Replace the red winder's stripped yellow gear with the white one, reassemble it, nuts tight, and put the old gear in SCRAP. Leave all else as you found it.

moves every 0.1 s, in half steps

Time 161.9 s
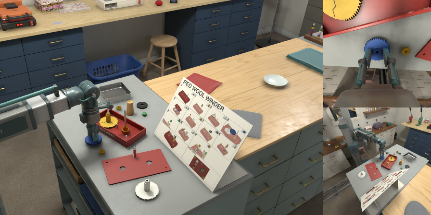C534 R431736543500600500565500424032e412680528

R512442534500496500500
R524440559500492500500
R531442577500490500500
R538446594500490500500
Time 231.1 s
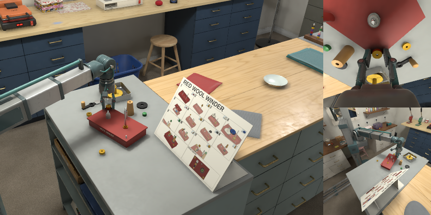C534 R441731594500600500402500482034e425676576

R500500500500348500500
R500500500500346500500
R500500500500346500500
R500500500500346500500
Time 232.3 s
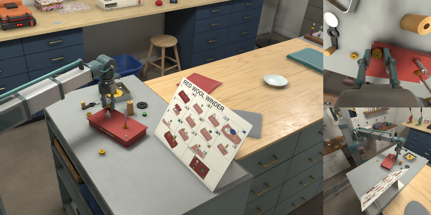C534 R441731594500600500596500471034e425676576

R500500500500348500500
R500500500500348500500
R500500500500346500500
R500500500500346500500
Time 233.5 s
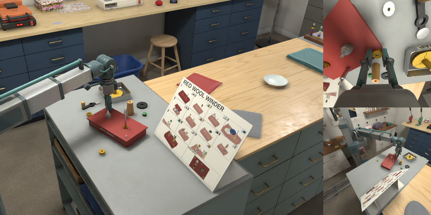C534 R441731594500600500470500596025e425676576

R500500500500632500500
R500500500500648500500
R500500500500652500500
R500500500500654500500
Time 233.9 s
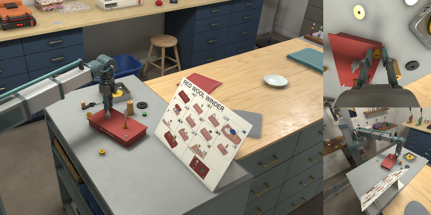C534 R441731594500600500547500588024e425676576

R500500500500654500500
R500500500500654500500
R500500500500654500500
R500500500500654500500
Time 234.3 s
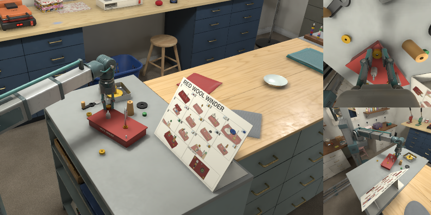C534 R441731594500600500598500519024e425676576

R500500500500654500500
R500500500500654500500
R500500500500654500500
R500500500500652500500
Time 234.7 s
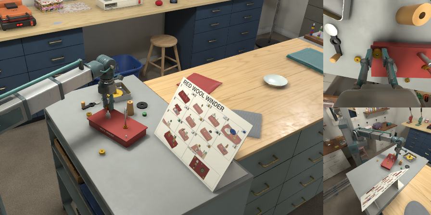C534 R441731594500600500576500435024e425676576

R500500500500652500500
R500500500500654500500
R500500500500654500500
R500500500500654500500
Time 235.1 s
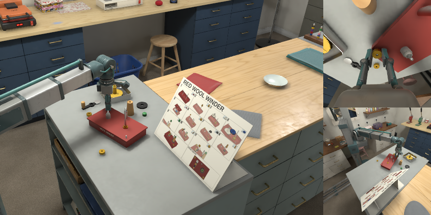C534 R441731594500600500498500400024e425676576

R500500500500654500500
R500500500500654500500
R500500500500654500500
R500500500500654500500
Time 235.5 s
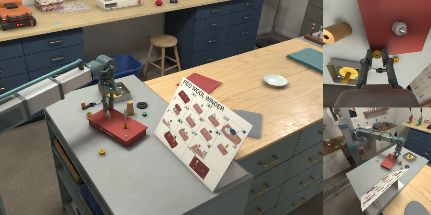C534 R441731594500600500421500439024e425676576

R500500500500654500500
R500500500500646500500
R500500500500604500500
R500500500500556500500
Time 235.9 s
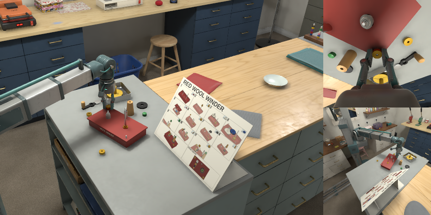C534 R441731594500600500401500516024e425676576

hold
hold
hold
hold
R500500500500500500510
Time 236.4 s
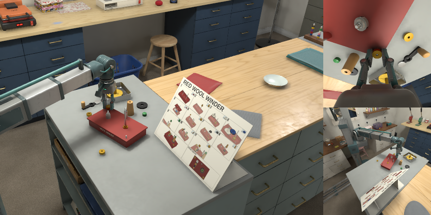C534 R441731594500600500403500525024e425676576

R500500500500490500500
R500500500500452500500
R500500500500408500500
R500500500500374500500
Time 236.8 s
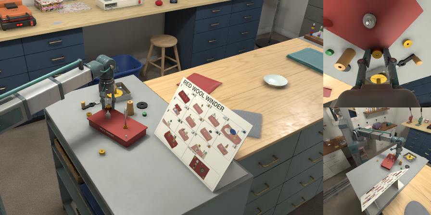C534 R441731594500600500400500493034e425676576

R500500500500358500500
R500500500500354500500
R500500500500352500500
R500500500500352500500
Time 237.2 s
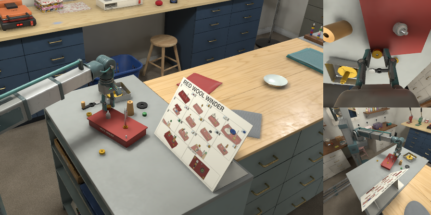C534 R441731594500600500439500421034e425676576

R500500500500352500500
R500500500500352500500
R500500500500352500500
R500500500500352500500
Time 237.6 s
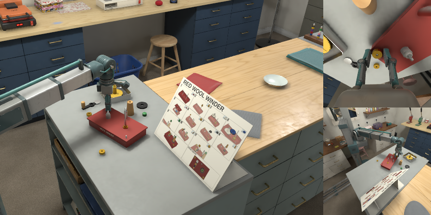C534 R441731594500600501520500402034e425676575

R500500500500352500500
R500500500500352500500
R500500500498352499500
R500500500498352499500
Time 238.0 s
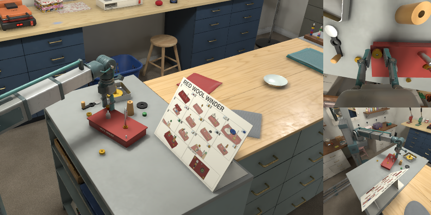C534 R441731594500600500587500451034e425676576

R500500500500352500500
R500500500500352500500
R500500500500354500500
R500500500500354500500
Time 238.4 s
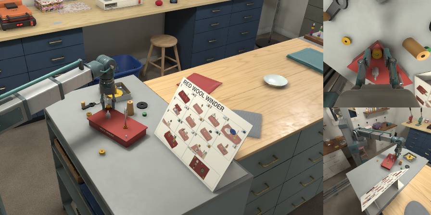C534 R441731594500600500594500533034e425676576

R500500500500352500500
R500500500500352500500
R500500500500352500500
R500500500500352500500
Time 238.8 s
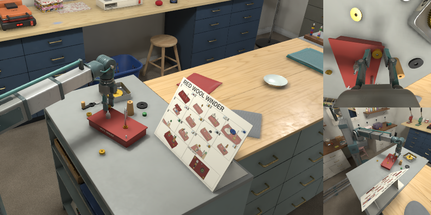C534 R441731594500600500536500593034e425676576

R500500500500352500500
R500500500500352500500
R500500500500360500481
R500500500500402500500
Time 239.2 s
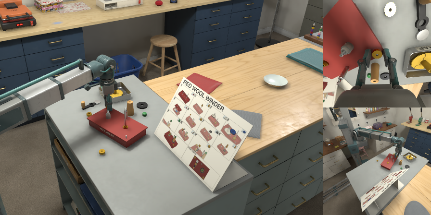C534 R441731594500600500456500590031e425676576

R500500500500456500500
R500500500500530500500
R500500500500588500500
R500500500500626500500
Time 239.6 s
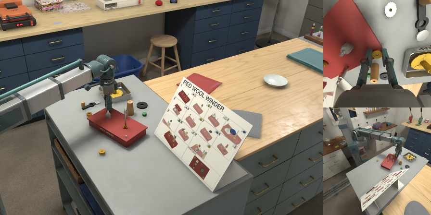C534 R441731594500600500472500596024e425676576

R500500500500642500500
R500500500500646500500
R500500500500648500500
R500500500500648500500
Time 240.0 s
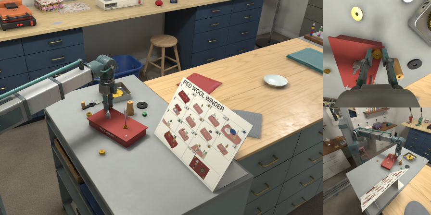C534 R441731594500600500553500585024e425676576

R500500500500648500500
R500500500500648500500
R500500500500648500500
R500500500500648500500
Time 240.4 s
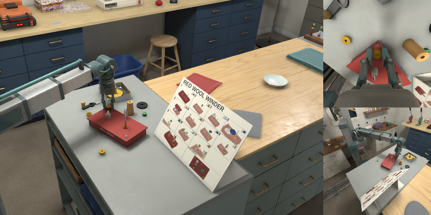C534 R441731594500600500599500516024e425676576

R500500500500648500500
R500500500500648500500
R500500500500648500500
R500500500500648500500
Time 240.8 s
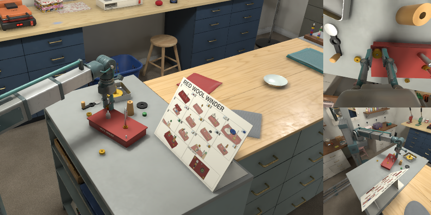C534 R441732594500600500577500436024e425676576

R500500500500648500500
R500500500500646500500
R500500500500646500500
R500500500500648500500
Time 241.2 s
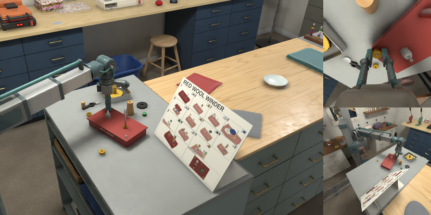C534 R441732594500600500502500400024e425676576

R500500500500648500500
R500500500500648500500
R500500500500648500500
R500500500500648500500
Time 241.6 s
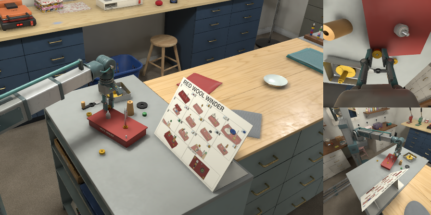C534 R441732594500600500426500432024e425676576

R500500500500650500500
R500500500500650500500
R500500500500642500500
R500500500500604500500
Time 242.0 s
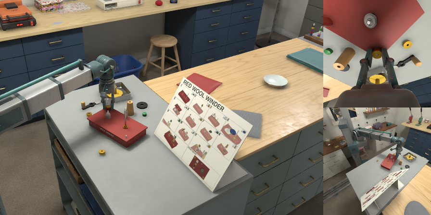C534 R441732594500600500400500509025e425676576

hold
hold
hold
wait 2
R500500500500502500511
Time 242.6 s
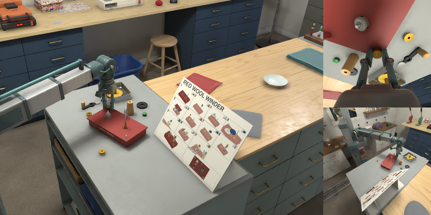C534 R441732594500600500403500524024e425676576

hold
hold
hold
hold
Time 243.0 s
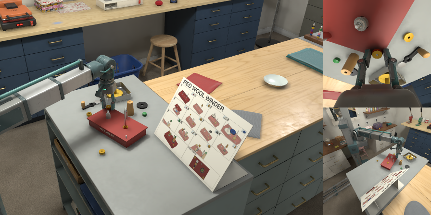C534 R441732594500600500403500525035e425676576

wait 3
R500492500
R500482500
R500468500
R501458496500496500500
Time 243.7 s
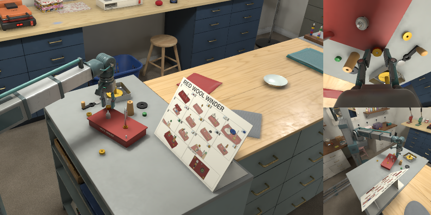C534 R441728594500600500403500524035e425674576

R501450478500480500500
R501448454500456500500
R501458421500426500500
R503468398500402500500
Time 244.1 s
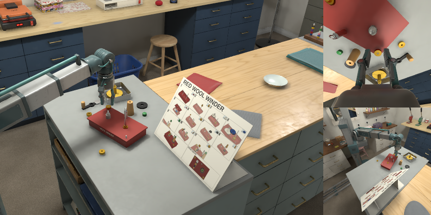C534 R442720586500600500400500497035e425667570

R503484381500386500500
R505494375500380500500
R504504372500378500500
R504510372500376500500
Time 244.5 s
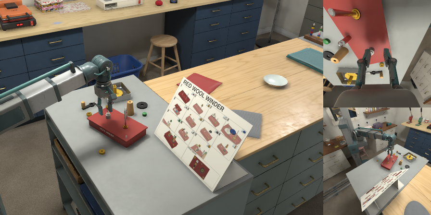C534 R442719565500600501425500434035e424666551

R503516374500376500500
R503522374498374499500
R503530374498376499500
R503540374498376499500
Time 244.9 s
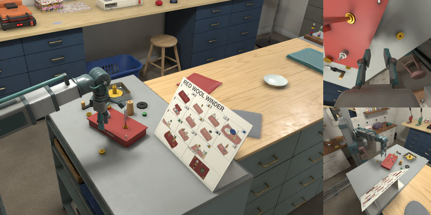C534 R443723544500600501488501401035e423669531

R504550382498384499500
R502558395498396499500
R501556424497424500500
R501548451497452500500
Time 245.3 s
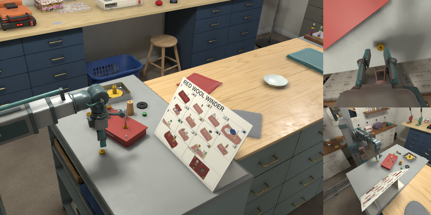C534 R443733527500600500542500409035e422677515

R502536477498476499500
R503524490500490500500
R500514497500496500500
hold
